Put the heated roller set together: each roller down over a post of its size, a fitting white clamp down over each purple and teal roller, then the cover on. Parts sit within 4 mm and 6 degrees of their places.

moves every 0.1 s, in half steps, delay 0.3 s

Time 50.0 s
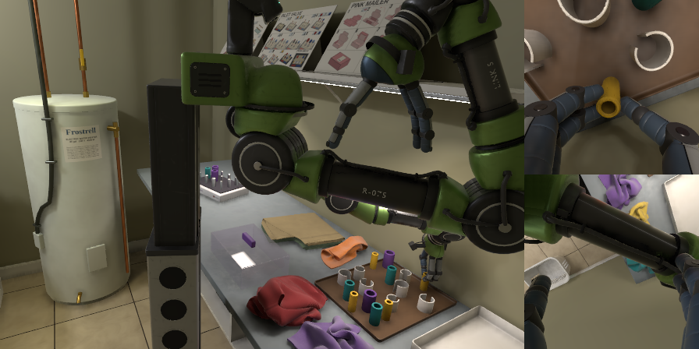C518 R545525386500600500599500514126t500425646i512574647m488574647e590549377 L648666509500600500501500600015t500516645i512483646m488484646e564594507

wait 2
L494480502
L494458506
L486426514
L477404527
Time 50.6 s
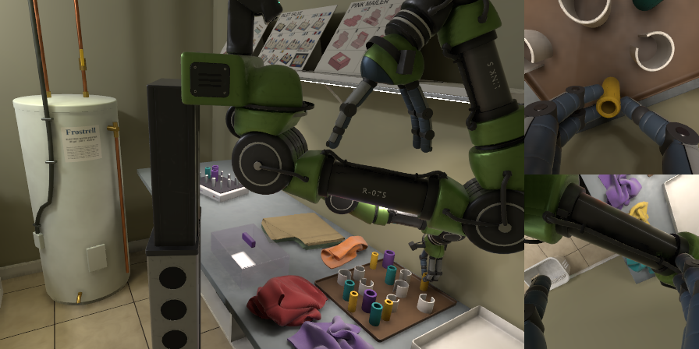C518 R545525386500600500599500514126t500425646i512574647m488574647e590549377 L648666509500600500501500600015t500516645i512483646m488484646e564594506

L461394545
L448400566500498500500
L434420584500494502500
L425440596500492502500
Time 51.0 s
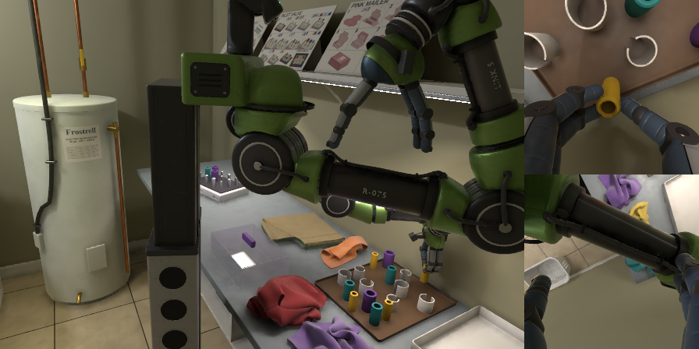C518 R545525386500600500599500514126t500425646i512574647m488574647e590549377 L647656511501600500501500600015t500516645i512483646m488484646e560599508

L419460604500490502500
L415476609500490502500
L413486611500490502500
L413494613502492502500
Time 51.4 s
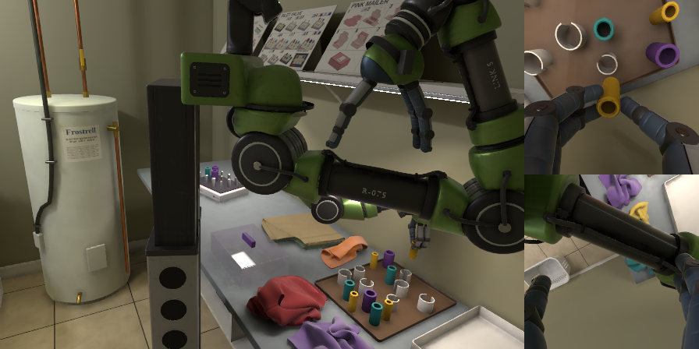C518 R545525386500600500599500514126t500425646i512574647m488574647e590549377 L637641523501600500498500600015t500516645i512483646m488484646e553608514

L413496611502492500500
L413498611502492500500
L413498609500492500500
L413498609500492502500
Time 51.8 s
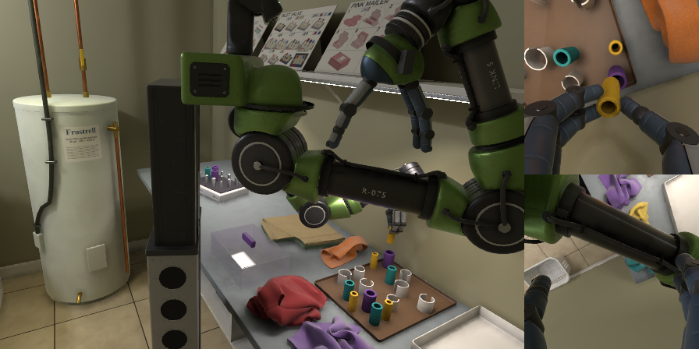C518 R545525386500600500599500514126t500425646i512574647m488574647e590549377 L623638542501600500493500600015t500516645i512483646m488484646e544616522

L411498607500492502500
L411496607500492502500
L409496605502490500500
L409496605502490500500
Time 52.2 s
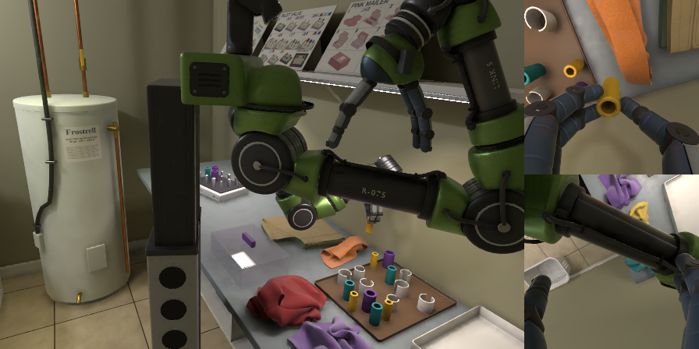C518 R545525386500600500599500514126t500425646i512574647m488574647e590549377 L608637560501600500488500599015t500516645i512483646m488484646e534622529

L407498603502490500500
L407498603500490502500
L405498601500490502500
L405498599500490500500
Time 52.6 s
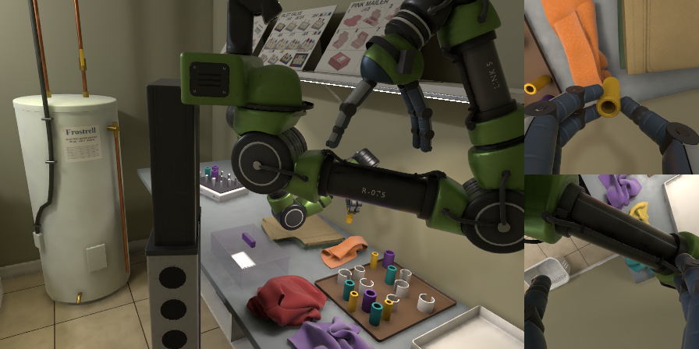C518 R545525386500600500599500514126t500425646i512574647m488574647e590549377 L593637578501600500483500599015t500516645i512483646m488484646e526625535

L403498597502490500500
L401496595502490500500
L399496595502490500500
L397496593500490500500
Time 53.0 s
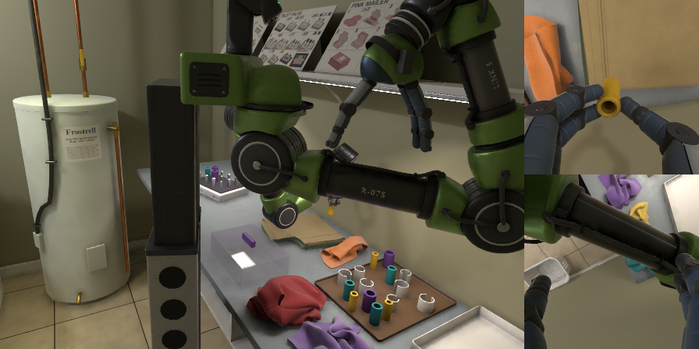C518 R545525386500600500599500514126t500425646i512574647m488574647e590549377 L577637596500600500477501597015t500516645i512483646m488484646e519627540

L397496591500490500500
L395496589500490502500
L395496587502490502500
L392498585502490502500
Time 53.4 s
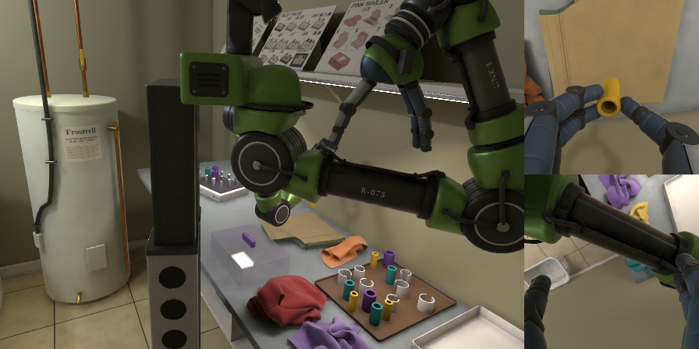C518 R545525386500600500599500514126t500425646i512574647m488574647e590549377 L560636612501600500471500596015t500516645i512483646m488484646e513628545

L392498585502490500500
L390498583502490500500
L390496583502490500500
L388496581502492500500
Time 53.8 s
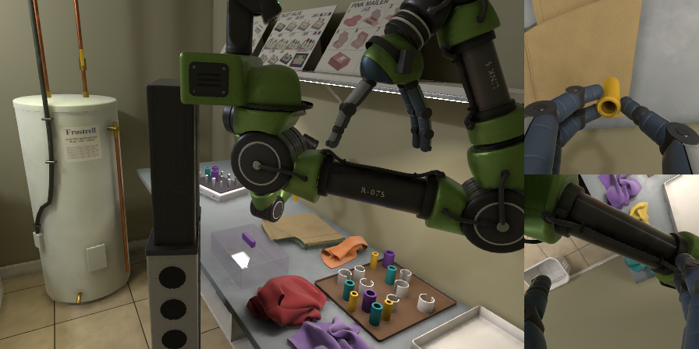C518 R545525386500600500599500514126t500425646i512574647m488574647e590549377 L542636628500600500466500594015t500516645i512483646m488484646e508627551

L388496581500492500500
L388496581500492500500
L386496579500492500500
L386496579502492500500
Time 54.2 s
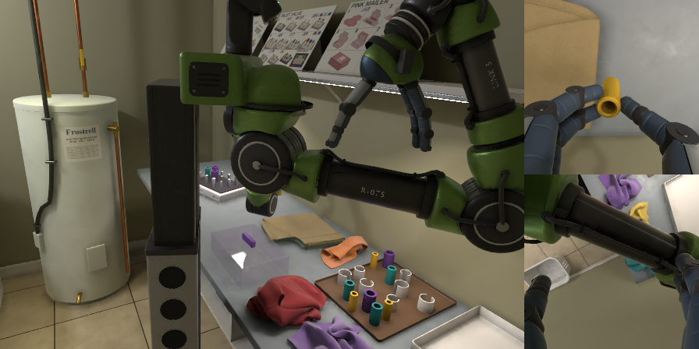C518 R545525386500600500599500514126t500425646i512574647m488574647e590549377 L523636642501600500460500592015t500516645i512483646m488484646e502626558

L386496577502492500500
L386498577502492502500
L386498575502492502500
L386496577502492502500
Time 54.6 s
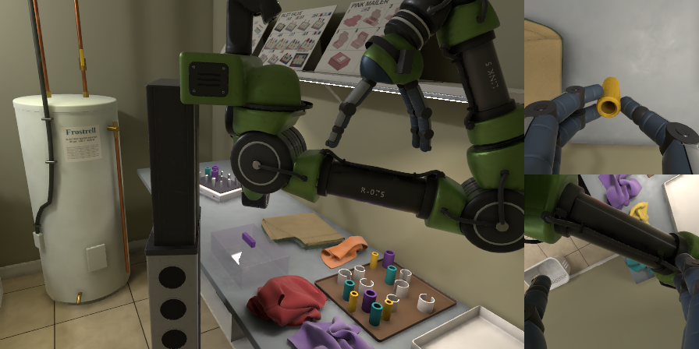C518 R545525386500600500599500514126t500425646i512574647m488574647e590549377 L503636656501600499456501590015t500516645i512483646m488484646e496622567

L388496577502492500500
L388498579502494500500
L390500581502494500500
L392502583
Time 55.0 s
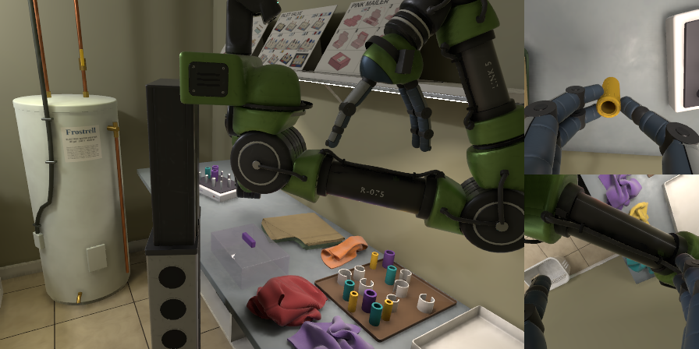C518 R545525386500600500599500514126t500425646i512574647m488574647e590549377 L484636670500600499452501588015t500516645i512483646m488484646e489616577

L396504583502496500500
L404504579
L424504564
L445502546
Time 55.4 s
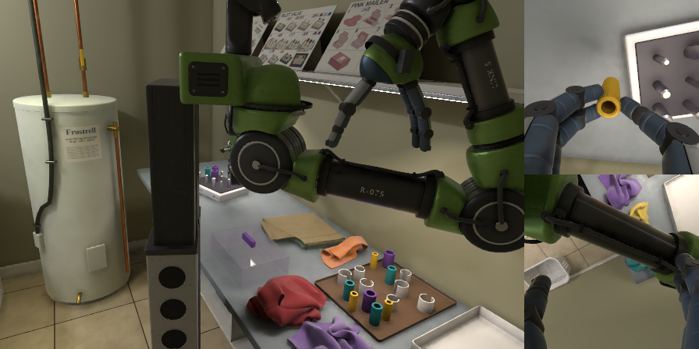C518 R545525386500600500599500514126t500425646i512574647m488574647e590549377 L465636684501600499449501586015t500516645i512483646m488484646e481606588

L469500525
hold
hold
hold
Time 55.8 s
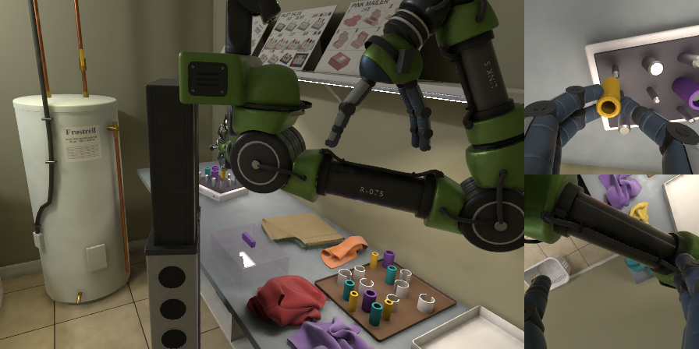C518 R545524387500600500599500514126t500425646i512574647m488574647e590549377 L451637696501600499448501585015t500516645i512483646m488484646e474593597

hold
hold
hold
L500498496
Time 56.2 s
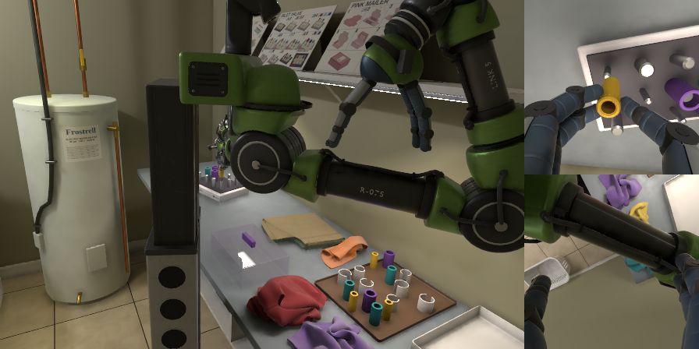C518 R545525386500600500599500514126t500425646i512574647m488574647e590549377 L449637698501600500448500585015t500516645i512483646m488484646e473592598

L502498496
hold
hold
hold
L498502490500496500500
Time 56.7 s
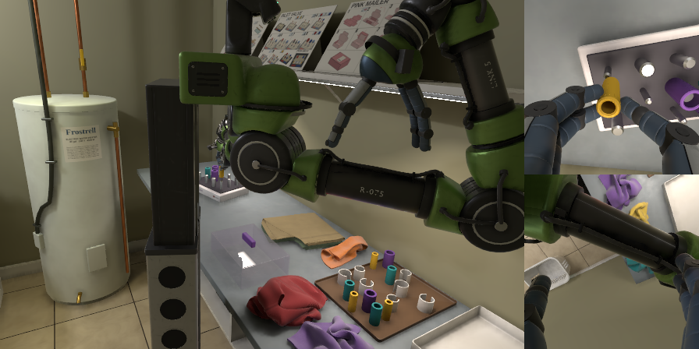C518 R545525386500600500599500514126t500425646i512574647m488574647e590549377 L449637698501600500448500585015t500516645i512483646m488484646e473592598

L495506482500494502500
L497512482500494502500
L498520488
L498526496
L498534498
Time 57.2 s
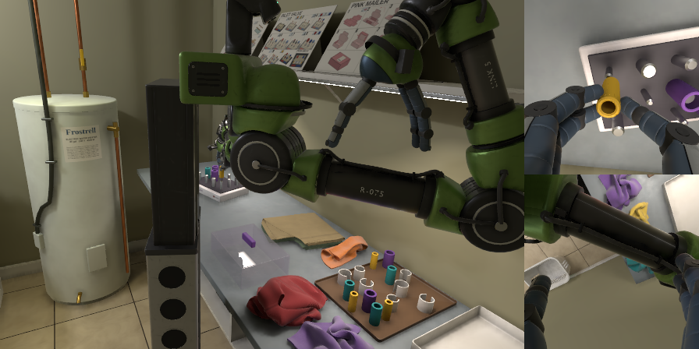C518 R545525387500600500599500514126t500425646i512574647m488574647e590549377 L449638697500600500446500584015t500516645i512483646m488484646e474593597

L498542500
L498550498
L498552498
L498548498
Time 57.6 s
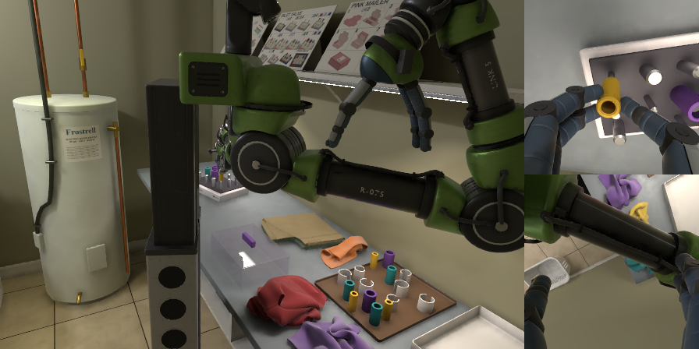C518 R545525386500600500599500514126t500425646i512574647m488574647e590549377 L449642695500600500445500584015t500516645i512483646m488484646e474595596

L498536498t500494498i500508497m500507498
L498524498
hold
hold
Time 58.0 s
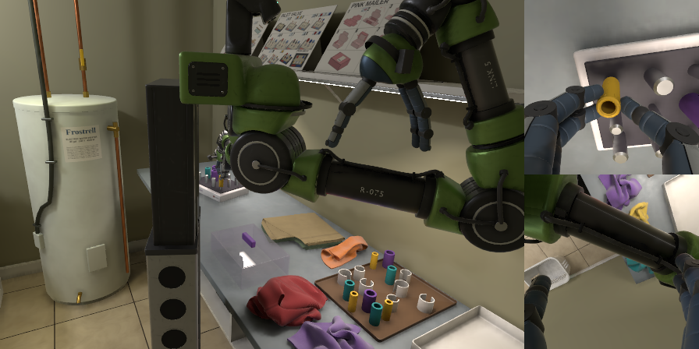C518 R545525387500600500599500514126t500425646i512574647m488574647e590549377 L449651696500600500445500584015t500516645i512483646m488484646e474595596

hold
Lt500494498i500505498m500504498
L498494498t500498500i500502500m500501500
L498480498t500501500i500499500m500499500
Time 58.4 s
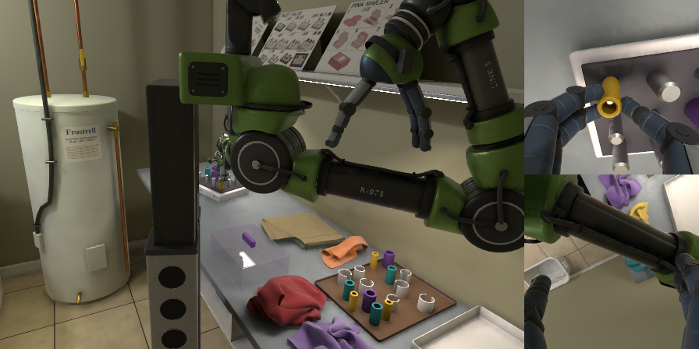C518 R545525386500600500599500514126t500425646i512574647m488574647e590549377 L449654696500600500445500584015t500516645i512484646m488485646e474595596

L502460496t500502500i500498500m500498500
L515438482t500503500i500497500m500497500
L535428465500502500500t500499500i500500499m500501500
L562446440500504500500t500504500i500496500m500496500
L586472421t500511499i500488500m500488500
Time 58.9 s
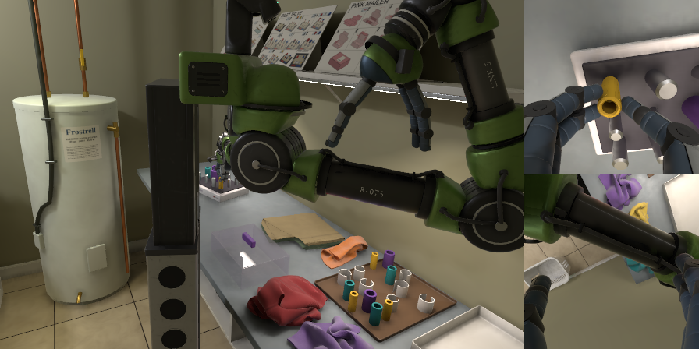C518 R545525387500600500599500514126t500425646i512574647m488574647e590549378 L449652696500600500445500584018t500518645i512482646m488483646e474595596

L599494411500506498500t500512499m500487500
L603502409498506498500
L603506407498506498500t500503500
L603506407498506500500
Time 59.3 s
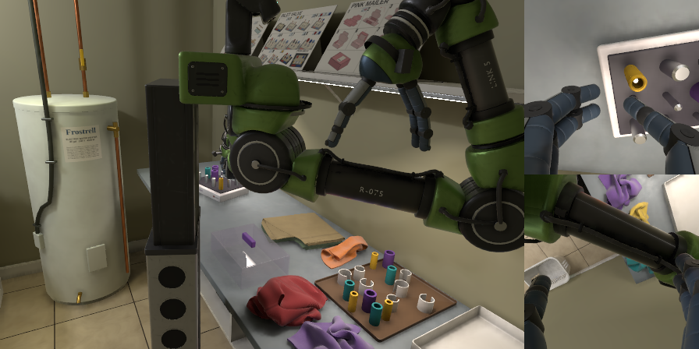C518 R545525386500600500599500514126t500425646i512574647m488574647e590549377 L458642688499600501447499585029t500524646i512477646m488479646e479605589

L603506407498506500500
L603506407498506500500
L603506407498506498500
L603506407498506498500
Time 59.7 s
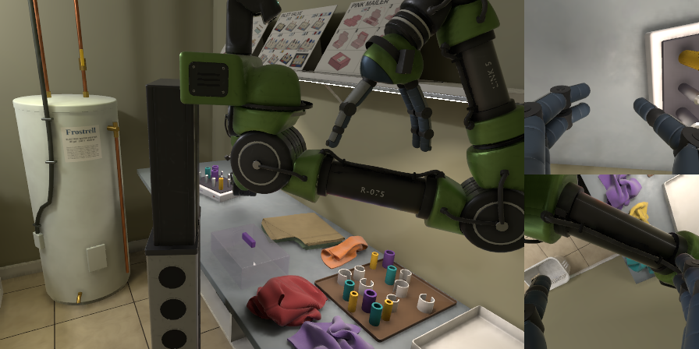C518 R545525386500600500599500514126t500425646i512574647m488574647e590549378 L476643672500600501450499586045t500532645i512469646m488470646e487617576

L603506409498506498500
L603508409498506500500
L601508409498508500500
L603508409500508500500
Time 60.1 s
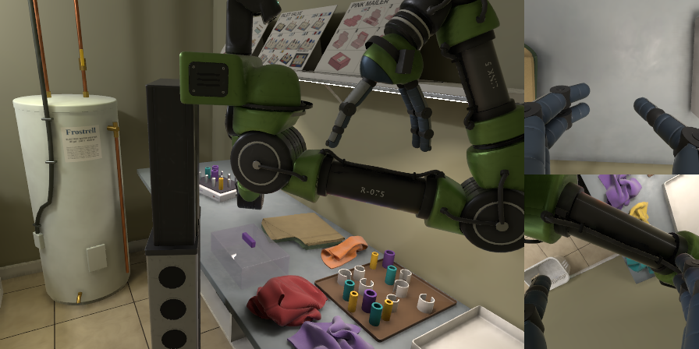C518 R545525386500600500599500514126t500425646i512574647m488574647e590549378 L495644657500600501453499588046t500532645i512469646m488469646e493624563

L601508409500510498500
L601508409500510498500
L601508409498510498500
L601508409498510500500
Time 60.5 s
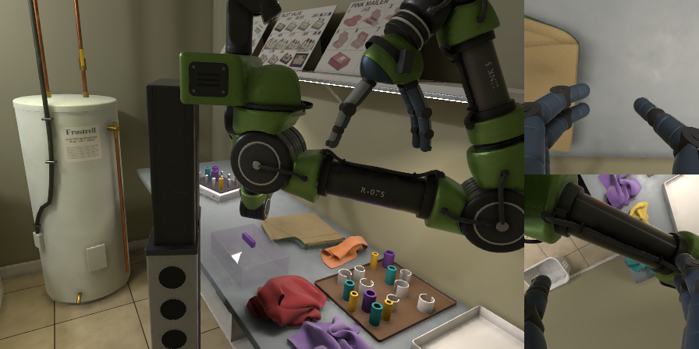C518 R545525386500600500599500514126t500425646i512574647m488574647e590549378 L513645641499600501457499590046t500532645i512469646m488469646e498629552

L601510411498510500500
L601510411498512500500
L601510409498512498500
L601510409498514498500
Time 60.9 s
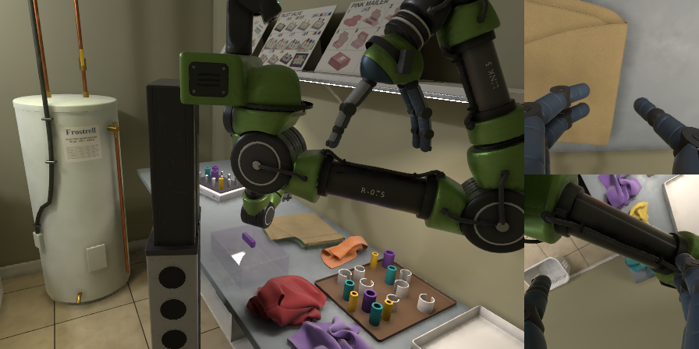C518 R545525386500600500599500514126t500425646i512574647m488574647e590549377 L531647626500600501462499592046t500532645i512469646m488469646e500631542

L601508409500514498500
L601510411500514500500
L601510409498514500500
L601510411498514498500
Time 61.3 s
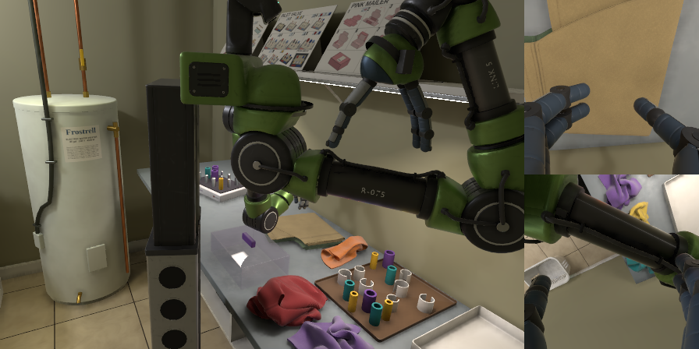C518 R545525386500600500599500514126t500425646i512574647m488574647e590549377 L549649610500600501469499595046t500532645i512469646m488469646e503632537

L601510411498516498500
L601510411500518498500
L599510409500522498500
L599508409498524498500
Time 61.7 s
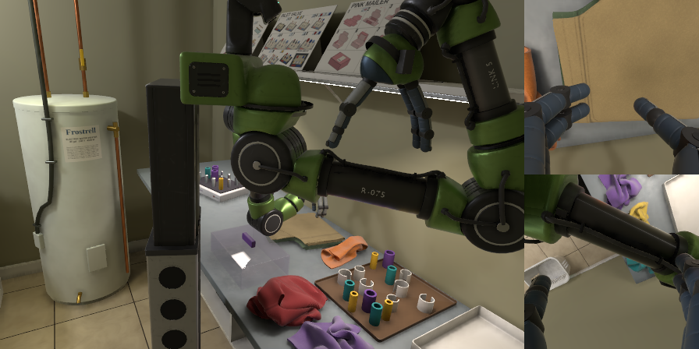C518 R545525386500600500599500514126t500425646i512574647m488574647e590549377 L567651595499600501477499597046t500532645i512469646m488469646e507632533

L601508409498524498500
L601508409498524500500
L601508409500526500500
L601508411500526498500
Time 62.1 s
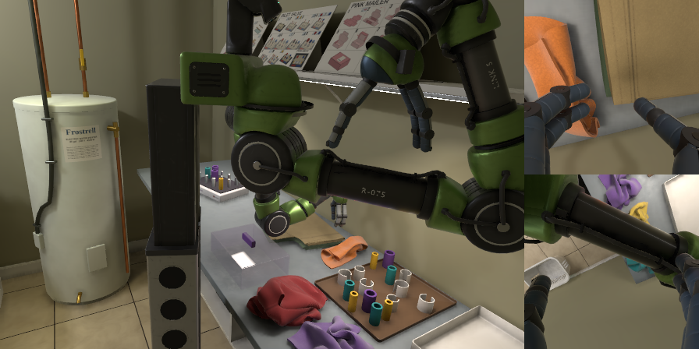C518 R545525386500600500599500514126t500425646i512574647m488574647e590549377 L585653579500600501489499599046t500532645i512469646m488469646e513631531

L599510411498522498500
L599510411498516498500
L597508413498510498500
L592508417
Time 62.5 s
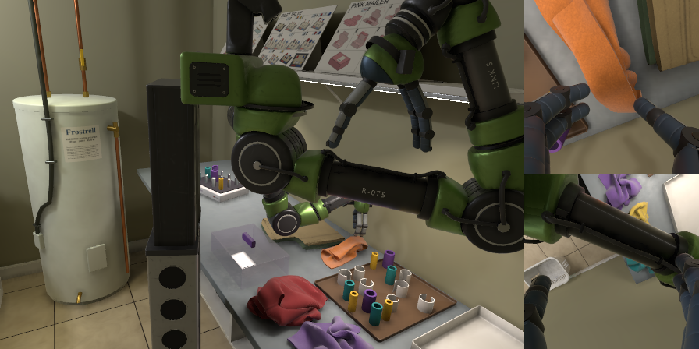C518 R545525386500600500599500514126t500425646i512574647m488574647e590549377 L603654564499600501504499600046t500532645i512469646m488469646e523627528

L574508434
L553506450
L529502473
hold
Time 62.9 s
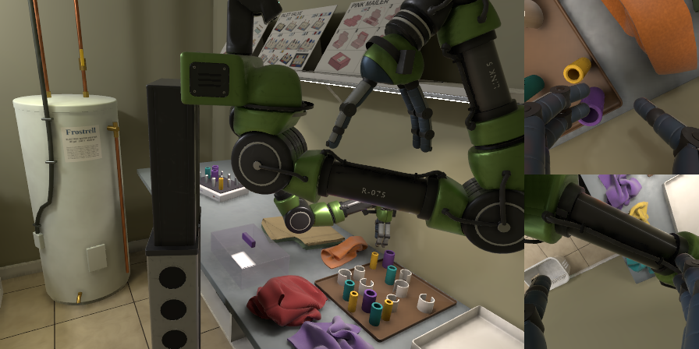C518 R545525386500600500599500514126t500425646i512574647m488574647e590549377 L621656549500600500511500599046t500532645i512469646m488469646e535622524

hold
hold
hold
hold
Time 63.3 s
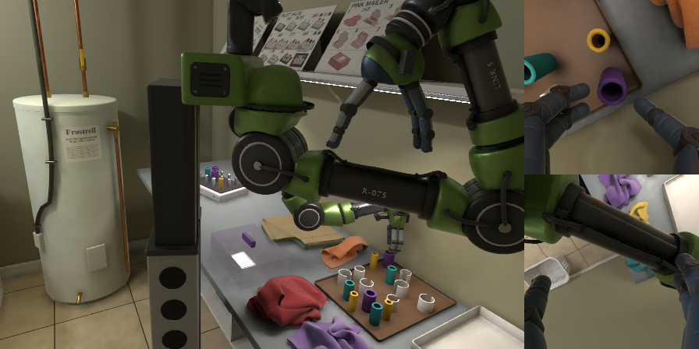C518 R545525386500600500599500514126t500425646i512574647m488574647e590549377 L628657542500600500511500599046t500532645i512469646m488469646e541618522

hold
L496500504
hold
hold
hold
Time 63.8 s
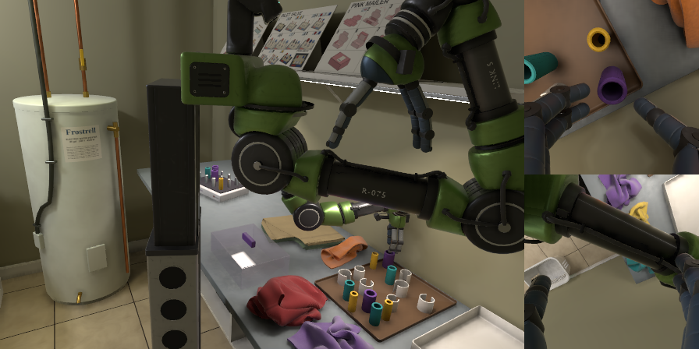C518 R545525386500600500599500514126t500425646i512574647m488574647e590549377 L628657542500600500511500599046t500532645i512469646m488469646e541618522

hold
L498514502
L498528504
L496540504500500502500
L496540502
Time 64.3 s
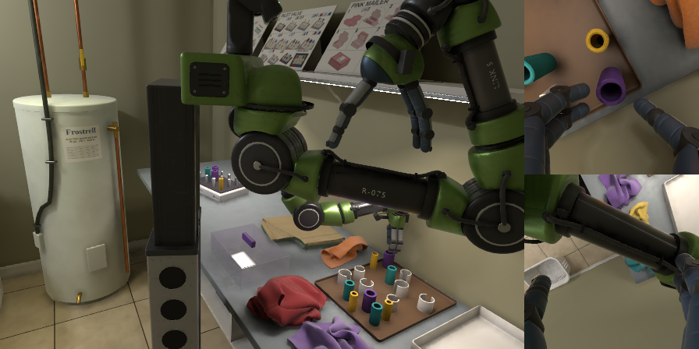C518 R545525386500600500599500514126t500425646i512574647m488574647e590549377 L628657542500600500511500599046t500532645i512469646m488469646e541618522

L498530500500500500500
L498518500t500496500i500503500m500504500
L498508502t500495500i500504500
L496504502t500495500i500504500m500504500
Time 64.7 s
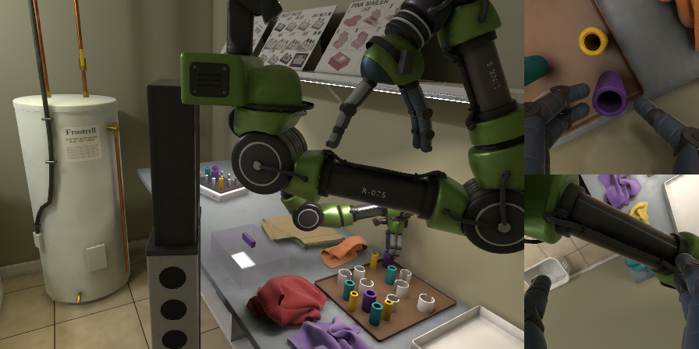C518 R545525386500600500599500514126t500425646i512574647m488574647e590549377 L628664543499600500511500599046t500532645i512469646m488469646e540619522

Lt500495500i500504500m500504500
Lt500495500i500504500m500504500
L498500500i500504500m500504500
Lt500499500i500500501m500501500
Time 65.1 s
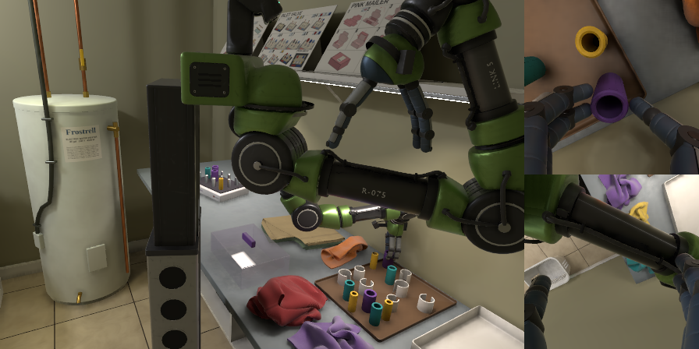C518 R545525386500600500599500514126t500425646i512574647m488574647e590549377 L628666543500600500512500599037t500527645i512473646m488473646e540619522

Lt500495498i500502499m500503499
L498496502t500491497i500505498m500506498
L498480502t500490497i500507498m500508498
L496460504m500509498
L486426512i500507499
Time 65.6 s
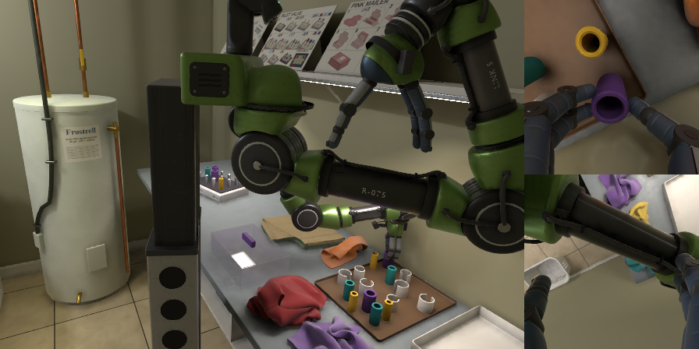C518 R545525386500600500599500514126t500425646i512574647m488574647e590549377 L628666543500600500512500599031t500524645i512476646m488476646e540619522

L475402525
L455392543500498500500
L438400560500496500500t500490497i500508498m500510498
L420420576500492500500
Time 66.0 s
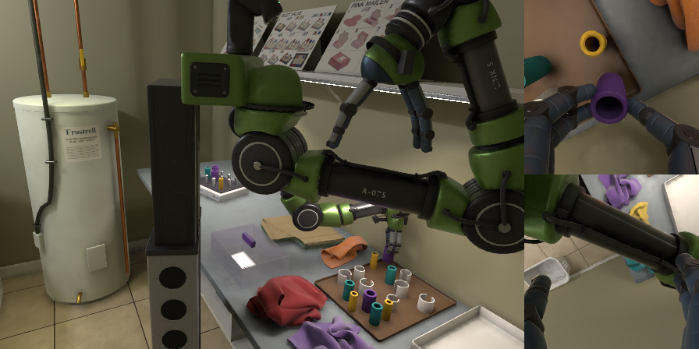C518 R545525386500600500599500514126t500425646i512574647m488574647e590549377 L627658544500600500512500599029t500523645i512476646m488476646e540619522

L411440587500488502500
L403460595500486502500
L401474597500488502500
L399486599500488502500
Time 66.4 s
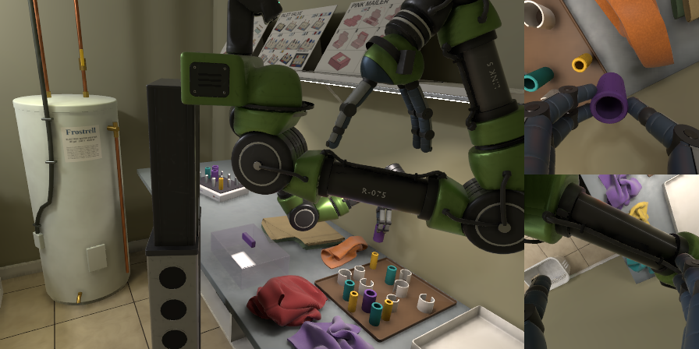C518 R545525386500600500599500514126t500425646i512574647m488574647e590549377 L616642554501600500509500600029t500523645i512477646m488476647e537621526

L399492599500490500500
L397496599500488500500
L397496597500490500500
L399496597502490502500
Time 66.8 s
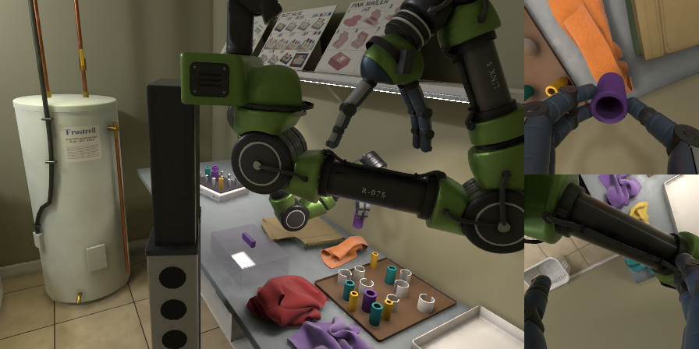C518 R545525386500600500599500514126t500425646i512574647m488574647e590549377 L600637570500600500501500600029t500523645i512477646m488476647e529625531

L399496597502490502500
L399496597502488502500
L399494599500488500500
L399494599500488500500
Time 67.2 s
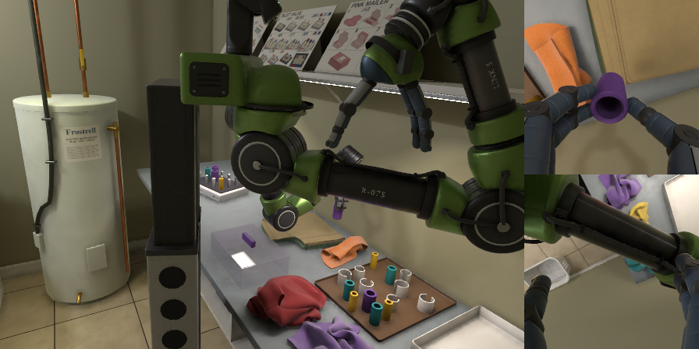C518 R545525386500600500599500514126t500425646i512574647m488574647e590549377 L582637587500600500495500600029t500523645i512477646m488476647e519628536

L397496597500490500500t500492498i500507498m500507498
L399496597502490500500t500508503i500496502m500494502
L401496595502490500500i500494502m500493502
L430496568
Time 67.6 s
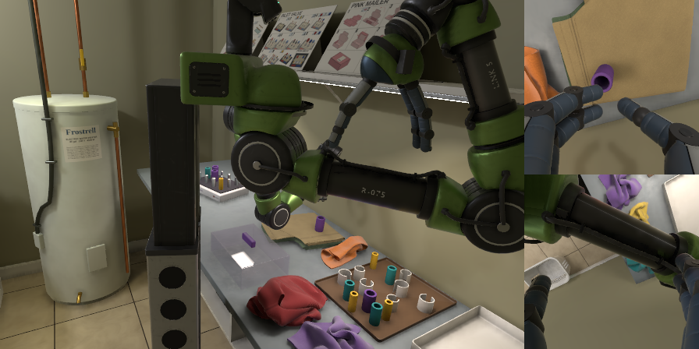C518 R545525386500600500599500514126t500425646i512574647m488574647e590549377 L565636604500600499488501599013t500514642i512483645m488485645e513629541

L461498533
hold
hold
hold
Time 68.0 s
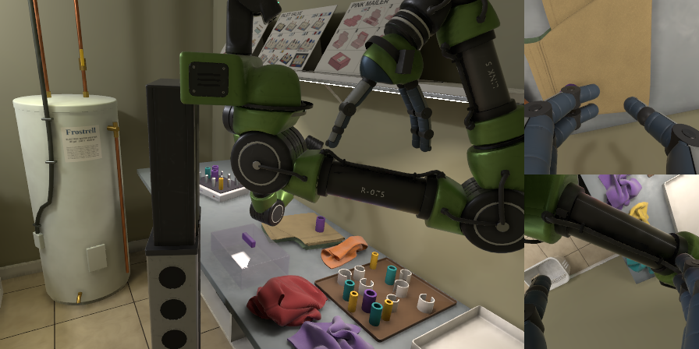C518 R545525386500600500599500514126t500425646i512574647m488574647e590549377 L550636618501600500483500599026t500522645i512479646m488479646e508629546

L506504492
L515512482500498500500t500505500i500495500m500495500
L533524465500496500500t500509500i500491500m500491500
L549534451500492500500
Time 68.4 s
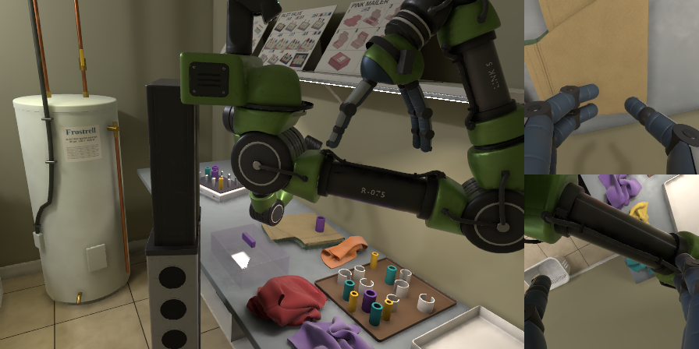C518 R545525386500600500599500514126t500425646i512574647m488574647e590549377 L549636619500600500483500599027t500522645i512478646m488479646e508629546

L562542436500492500500t500505500
L568546430500490500500
L568546430500492500500m500499500
L564544436500492500500
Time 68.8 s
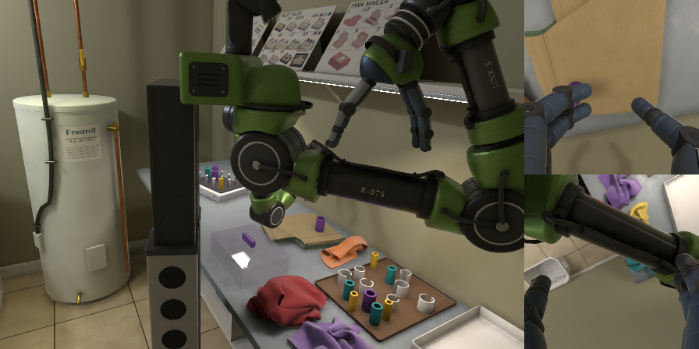C518 R545525386500600500599500514126t500425646i512574647m488574647e590549377 L556640613500600500480500598043t500531645i512471646m488471646e508630543

L551534450500494500500
L535524465498494498500
L517514481
hold
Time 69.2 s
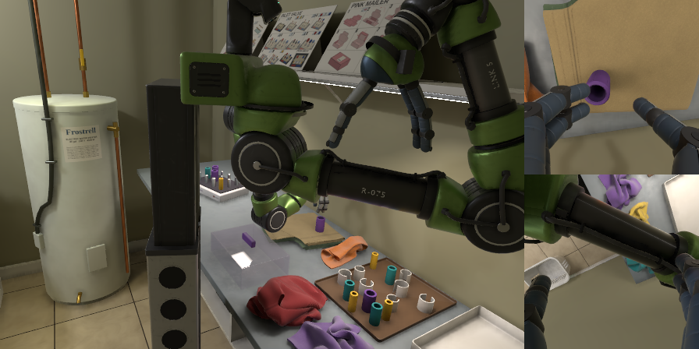C518 R545525386500600500599500514126t500425646i512574647m488574647e590549377 L568648601499600501475499597045t500532645i512469646m488470646e510630538

L500500498500500500500
hold
hold
L492514502
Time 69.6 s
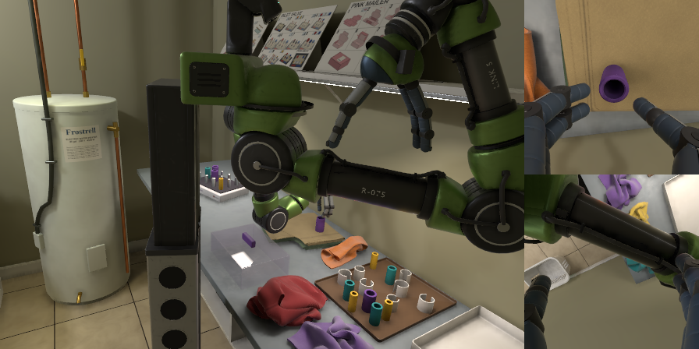C518 R545525386500600500599500514126t500425646i512574647m488574647e590549377 L571651598500600500473500596045t500532645i512469646m488470646e511630536

L488530506
L488544504
L492546502
L496534500
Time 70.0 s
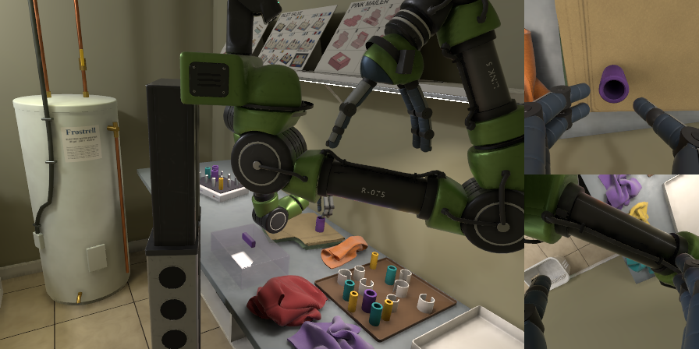C518 R545525386500600500599500514126t500425646i512574647m488574647e590549377 L571652598500600500473500596045t500532645i512469646m488470646e511630536

L498522500t500496500i500504500m500504500
Lt500495500m500505500
L498504500i500505500
L498502500t500495500i500504500m500505500
